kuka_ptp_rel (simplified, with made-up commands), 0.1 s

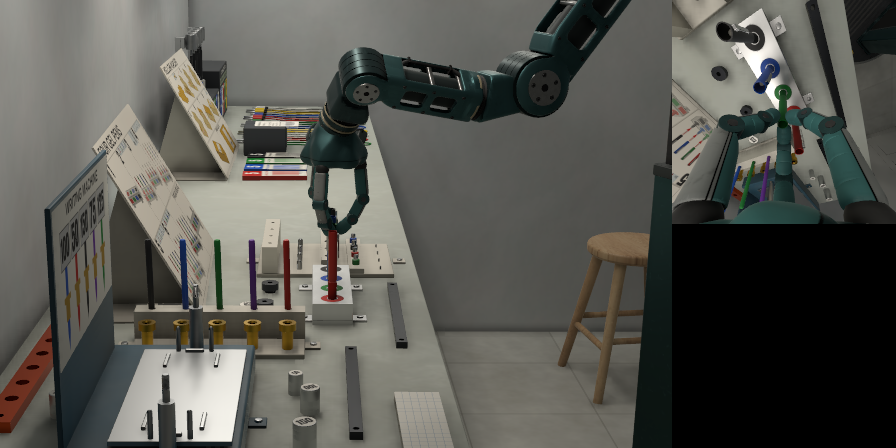R joints -80 30 72 -37 -88 -110, 230 468 135, -1 1 -100, -99 -12 1, 9, tips 0 -14 152, 10 6 152, -11 6 152. Torso joints 792. Base. Camera -1227 1226 564, 86 -45 -25, -46 -89 1

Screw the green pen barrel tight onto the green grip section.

PTP_REL {A1 0.23, A2 3.50, A3 -6.54, A4 0.68, A5 -5.46, A6 11.56}
GRIP(0.0)
SET_index({index_x 0.9, index_y -0.6, index_z 0.5})
